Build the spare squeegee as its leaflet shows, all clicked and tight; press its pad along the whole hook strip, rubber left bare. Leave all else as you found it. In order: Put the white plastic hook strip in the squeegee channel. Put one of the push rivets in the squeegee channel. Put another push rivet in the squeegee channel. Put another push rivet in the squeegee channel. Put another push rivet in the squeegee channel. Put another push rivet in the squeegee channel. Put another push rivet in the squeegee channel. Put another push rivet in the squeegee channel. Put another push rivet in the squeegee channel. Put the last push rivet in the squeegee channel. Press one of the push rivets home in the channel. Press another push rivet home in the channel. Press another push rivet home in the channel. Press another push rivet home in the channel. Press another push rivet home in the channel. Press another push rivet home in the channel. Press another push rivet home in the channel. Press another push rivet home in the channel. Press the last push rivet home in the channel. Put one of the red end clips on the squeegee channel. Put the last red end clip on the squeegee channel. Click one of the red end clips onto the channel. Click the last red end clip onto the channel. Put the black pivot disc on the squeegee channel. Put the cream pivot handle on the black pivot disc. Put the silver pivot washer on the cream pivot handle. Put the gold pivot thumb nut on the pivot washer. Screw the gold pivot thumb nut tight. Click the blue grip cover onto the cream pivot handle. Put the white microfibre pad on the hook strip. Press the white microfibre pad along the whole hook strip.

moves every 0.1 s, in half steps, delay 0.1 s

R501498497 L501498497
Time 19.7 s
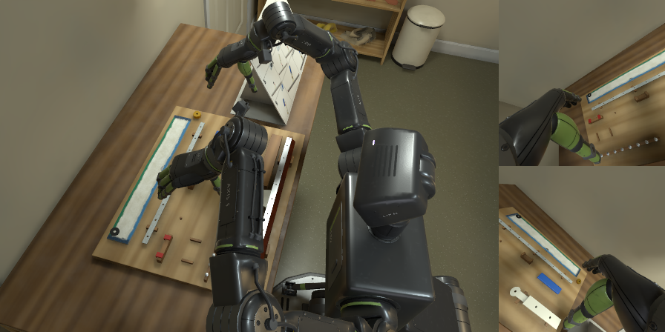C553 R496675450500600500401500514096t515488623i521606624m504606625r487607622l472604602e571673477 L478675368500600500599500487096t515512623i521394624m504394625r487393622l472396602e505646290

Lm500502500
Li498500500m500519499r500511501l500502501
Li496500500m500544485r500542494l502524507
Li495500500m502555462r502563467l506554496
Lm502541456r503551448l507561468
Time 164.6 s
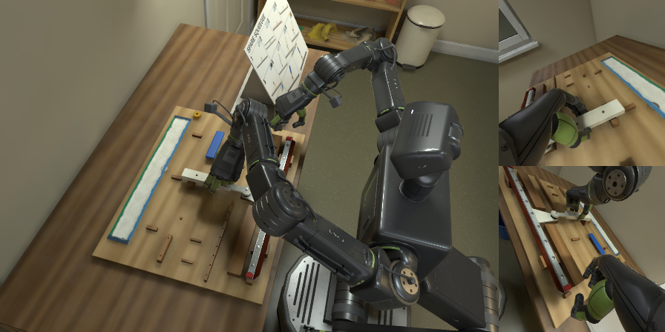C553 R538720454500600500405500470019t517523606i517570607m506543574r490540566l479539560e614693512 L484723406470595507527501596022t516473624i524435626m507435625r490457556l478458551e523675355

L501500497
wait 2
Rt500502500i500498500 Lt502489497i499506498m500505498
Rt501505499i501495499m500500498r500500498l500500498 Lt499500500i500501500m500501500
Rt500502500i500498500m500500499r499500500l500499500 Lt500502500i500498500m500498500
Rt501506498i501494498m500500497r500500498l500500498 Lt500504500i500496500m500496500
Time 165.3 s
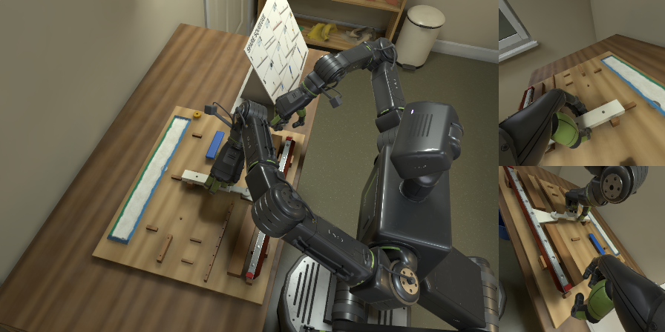C553 R538720454500600500405500470014t517526606i518567607m506543573r490540565l479539559e614693512 L484724406470595507527501596025t515475625i524435626m506435625r490457556l478458551e522675355

Rt500499501i500502501m500500501r500500501l500500501 Lt500509500i500489500m500489500r500501502l500501501
Lt500510500i500489500m500489500r500502505l500500503
Lt500506500r500501504l500501503
Lr500503504l501502506
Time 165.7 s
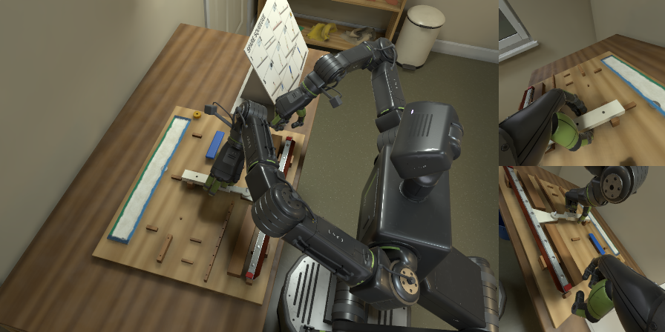C553 R538720454500600500405500470013t517527606i518567608m506543573r490540565l479539559e614693512 L484724406470595507527501596042t515482625i524425626m506425625r490458558l478459552e522675355

Lr500502504
Lt500499500l500500503
R501488497 L501490497r500500502l500500502
R501470497 L501472497r500500502
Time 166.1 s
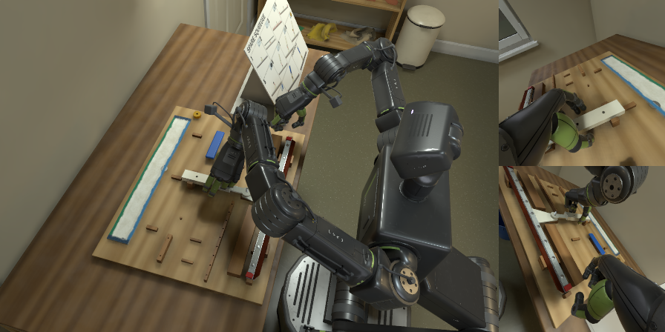C553 R538720454500600500405500470015t517526607i518569608m506543574r490540566l479539559e614693512 L484724406470595507527501596047t515484625i524422626m506422625r490460564l478460558e523675355

R485464491 L503460492498504501500e514474496
R456470480500504500500 L505458482497514499500e520458480
R430484470500508500500e437458478 L507468466496528500500r500499501e521448453
R409498464500510500500e423458471 L511482451493542499500e518448428
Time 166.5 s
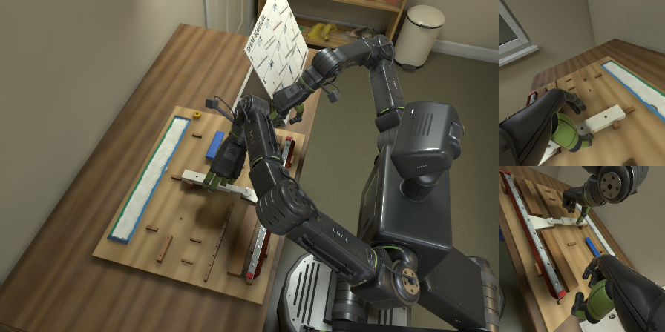C553 R534715453500600500404500471015t517526607i518569608m506543574r490540566l479539559e609689511 L484717405470595508531502595046t515484625i524422626m506422625r490460565l478461559e525669353

R400506462500510500500e416464463 L515492441490550498500e510460410
R399510460501510502500 L514496439490554498500e503478400
R399510460501512502500 L515498441492556497500e503490394
R397510461499512503500 L517498440491554500500
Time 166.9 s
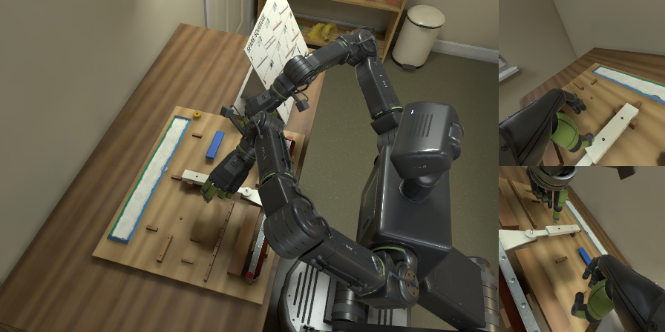C553 R513716445501600500402501478015t517526607i518569608m506543574r490540566l479539559e591681503 L487715394475596511562507578046t515484625i524422626m506422625r490460566l478461559e527661334

R397510461499512503500 L517498440491554500500
R397508461501512502500 L517498440490554498500
R399508460501512502500 L516496438490554498500
R399510460501510502500 L514498439491554500500
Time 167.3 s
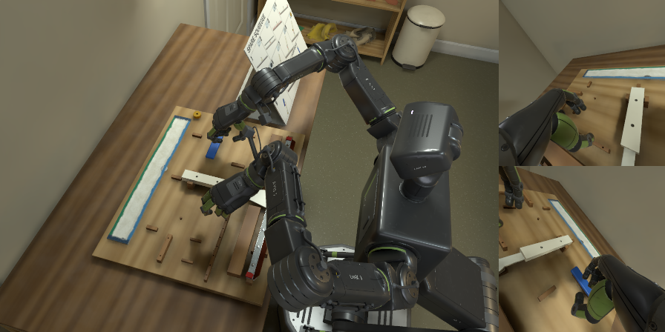C553 R488718436501600500401501488015t517526607i518569608m506543574r490540566l479539559e568678486 L491715380482597514590510541046t515484625i524422626m506422625r490460566l478461559e530664304

R398510463499510503500 L515498441491556500500
R398510463499512503500 L515498441490556498500
R400510464501512502500 L515498441490554498500
R406512466501510502500 L516498442490554498500
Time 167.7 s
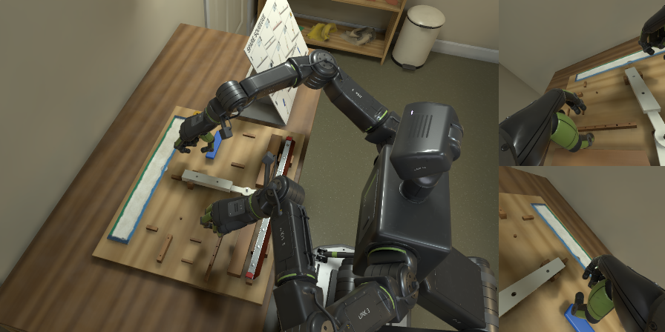C553 R468721428501600499400501495015t517526607i518569608m506543574r490540566l479539559e556680473 L494716368488598514599511506046t515484625i524422626m506422625r490460566l478461559e534673287

R421518476500508504500 L516498442491554500500
R441530491500506504500 L516498442491556500500
R461536502 L517498444488556499500
R476534506 L517498444488554499500
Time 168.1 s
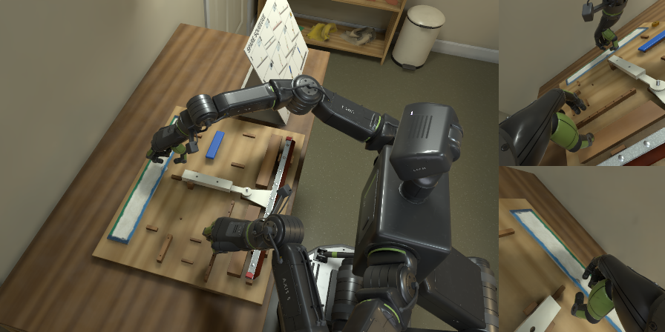C553 R451725423501600500400501500015t517526607i518569608m506543574r490540566l479539559e545687454 L497716355495599511593509465046t515483625i524422626m506422625r490460566l478461559e543687269

R487524506 L517498444488554499500
R495510504 L517498444490556498500
R501500502500500500500 L516498447491554500500
L515498450491550500500
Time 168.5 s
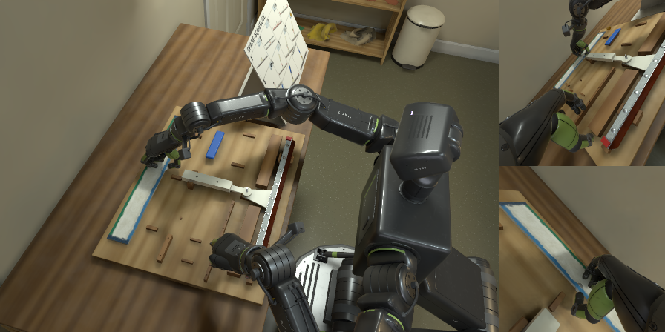C553 R447731423500600500400500501015t517526607i518569608m506543574r490540566l479539559e543691451 L501716342500600505568503427046t515483625i524422626m506422625r490460566l478461559e551699260

L512498458491542500500
L509498472493530499500
L507498486496518500500
L504498494
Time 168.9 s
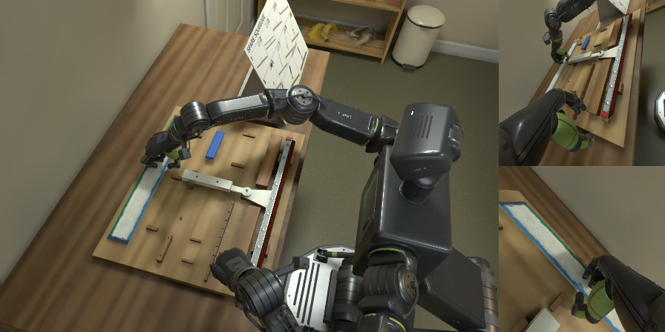C553 R447731423500600500400500501015t517526607i518569608m506543574r490540566l479539559e543691451 L503716333501600500546499411046t515483625i524422626m506422625r490460566l478461559e553701259

hold
hold
hold
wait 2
R502498505 L504498505
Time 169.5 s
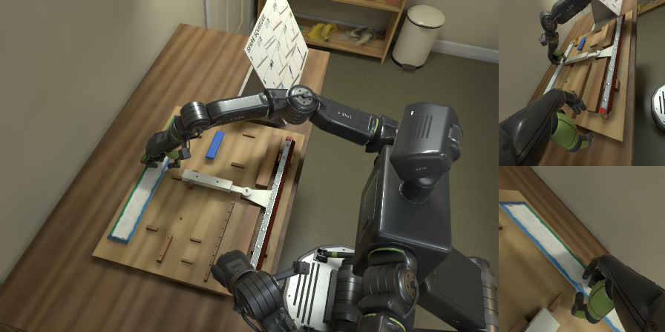C553 R447731423500600500400500501015t517526607i518569608m506543574r490540566l479539559e543691451 L503716333501600499544499410046t515483625i524422626m506422625r490460566l478461559e553701259

hold
hold
hold
R503502501t500505500i500495500
R503506501
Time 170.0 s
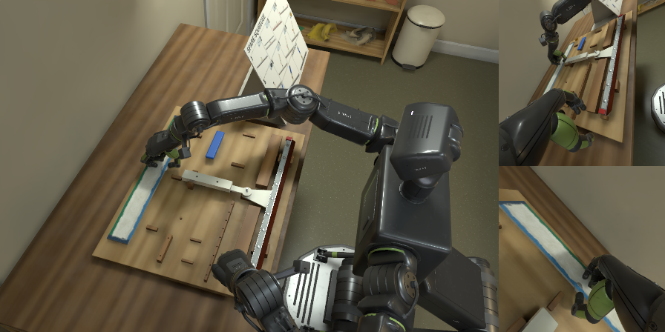C553 R447731424500600500400500501015t517526607i518569608m506543574r490540566l479539559e543691451 L503716333501600499544499410046t515483625i524422626m506422625r490460566l478461559e553701259

R503508501i500495500
R503506501i500495500
Ri500495500
Rt501501500i501495500
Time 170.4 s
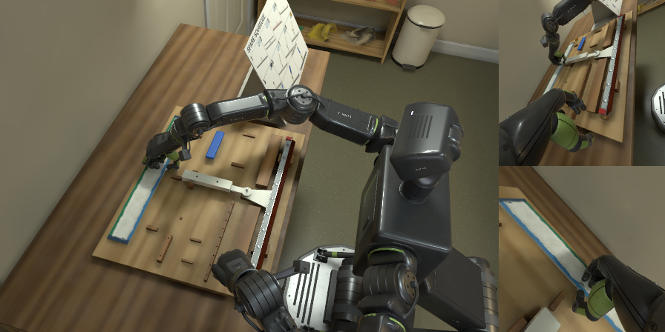C553 R447733424500600500400500501007t517531607i518562608m506543574r490540566l479539559e543692452 L503716333501600499544499410046t515483625i524422626m506422625r490460566l478461559e553701259

Rt501503500i501494500
Rt500504500i501494500
Rt500504500i501494500
Rt500500499i500497499
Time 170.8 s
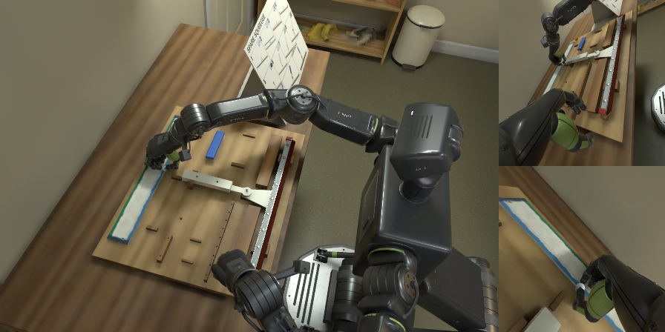C553 R447733424500600500400500501001t518534607i519556609m506543574r490540566l479539559e543692452 L503716333501600499544499410046t515483625i524422626m506422625r490460566l478461559e553701259

R503492501t500501499i500497498
R503484501t500504498i500495497m500500497r500500497l500500497
R503474501i501496498l501500497
R504472500m500500497r500500497
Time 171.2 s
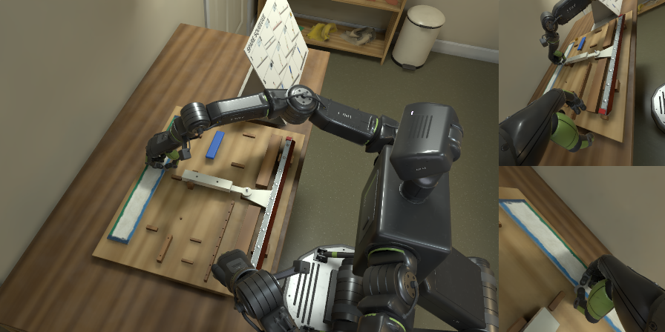C553 R447731424500600500400500501000t518535606i519553607m506543573r490540565l479539559e543691452 L503716333501600499544499410046t515483625i524422626m506422625r490460566l478461559e553701259

R504482500t500503501i500497500m500501503r500500502l500500502
Ri500500501r500500503l500500503
Rt500503501
Rt500504500m500500501
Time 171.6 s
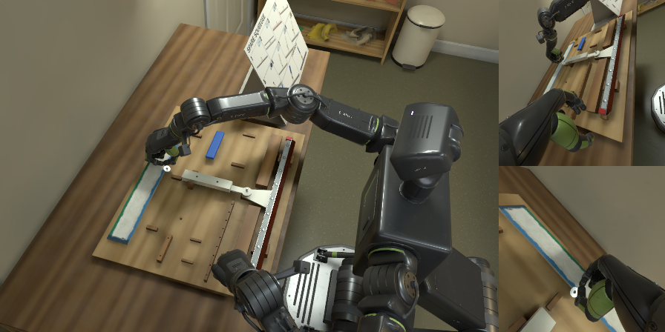C553 R448728424500600500400500501000t518538606i519551607m506543573r490540565l479539559e543690451 L503716333501600499544499410046t515483625i524422626m506422625r490460566l478461559e553701259

Rt500501499i500498499
Rt500502499i500497499m500500498r500500498l500500498
Rm500500497r500500497 Lm500501500
Rm500500497l500500497 Lt500505500i499495501m499507497
Rm500500497r500500497 Lt500514501i496485501m499522485
